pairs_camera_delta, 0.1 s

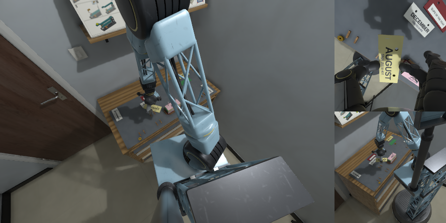R -116 -36 900, 0 50 87, 31 -82 48, 46, tips 0 -37 160, 30 96 176, 0 32 160, -30 97 176. Base. Camera 1736, 0 -50 -87

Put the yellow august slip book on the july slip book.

position x=+40 y=-18 z=+11 rotation rx=+0.0 ry=-5.7 rz=-10.8 grip=-15 thumb thumb_x=+0 thumb_y=+4 thumb_z=-2 index index_x=+0 index_y=-2 index_z=+1 middle middle_x=+0 middle_y=-5 middle_z=-2 ring ring_x=+0 ring_y=+0 ring_z=+0 | base forward=+0 left=+0 turn_left=+0.0
